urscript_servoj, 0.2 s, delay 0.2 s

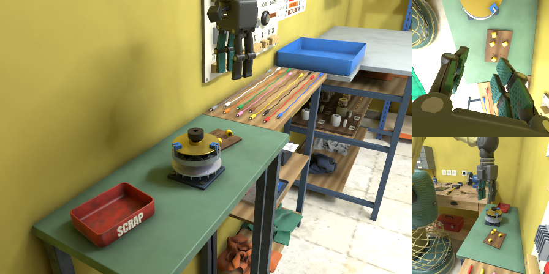R joints 158 -15 -26 99 24 -68 96, 700 -318 1076, 1 0 -100, 81 -58 1, 48. Torso joints 447. Camera 473 424 1294, 33 -83 -46, -93 -37 -1
servoj([2.7540, -0.2584, -0.4556, 1.7212, 0.4200, -1.1864, 1.6794])
rq_move(145)
set_torso([0.447])

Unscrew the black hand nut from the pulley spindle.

servoj([2.7527, -0.2577, -0.3568, 1.7134, 0.4077, -1.1560, 2.0893])
